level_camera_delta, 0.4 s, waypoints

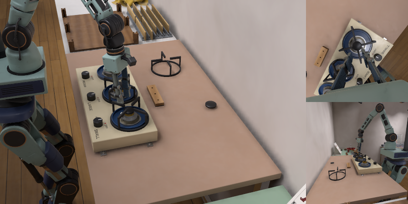R -110 801 1152, 11 99 -5, -47 1 -88, 36. Base. Camera 966, 0 59 81, 100 0 0

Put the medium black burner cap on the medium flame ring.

R576491532498492497531 B500500500
